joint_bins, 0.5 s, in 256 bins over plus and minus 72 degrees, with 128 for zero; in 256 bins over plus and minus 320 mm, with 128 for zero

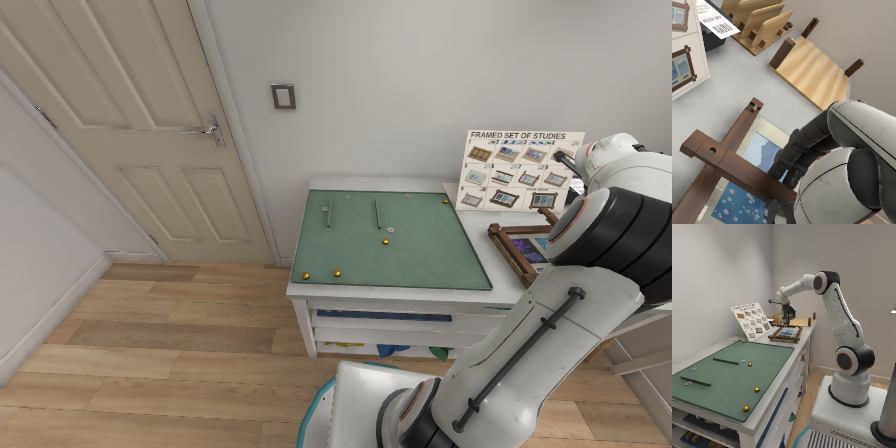R joints 36 27 76 -49 63 42, 588 -482 104, -2 1 -100, 15 -99 -1, 20, tips 21 45 176, 34 86 178, 10 87 178, -15 61 79, -31 59 72. Torso joints 340. Base. Camera 22 167 609, 70 10 -71, 15 -99 0

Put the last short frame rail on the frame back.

142 159 81 138 135 100 8 128 128 128 128 128 128 128 128 128 128 128 128 128 128 128 128 128 128 128
